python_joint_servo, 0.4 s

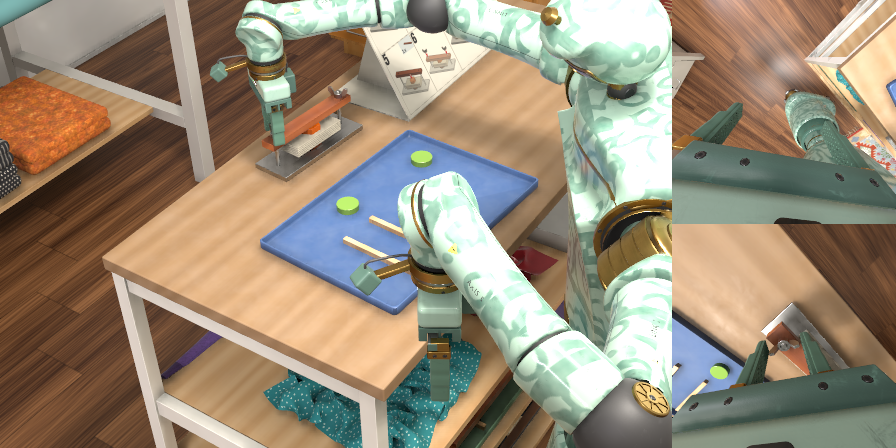R joints 110 38 -104 52 -112 104 -44, 651 -375 87, 0 0 -100, 41 -91 0, 45. L joints 143 77 -101 132 164 -132 106, 351 320 220, 0 0 -100, 0 -100 0, 110. Torso joints 227. Base. Camera 347 1202 1098, 10 -79 -61, -99 -8 -6
right.servo_j([1.926, 0.664, -1.820, 0.905, -1.950, 1.808, -0.764])
right.gripper.move(0.045)
left.servo_j([2.495, 1.339, -1.761, 2.303, 2.864, -2.299, 1.850])
left.gripper.move(0.110)
torso.move(0.227)
base.move(0.000, 0.000, 0.000)

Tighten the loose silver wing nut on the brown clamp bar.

right.servo_j([1.952, 0.659, -1.878, 0.908, -1.890, 1.780, -1.656])
base.move(0.000, 0.000, -0.001)
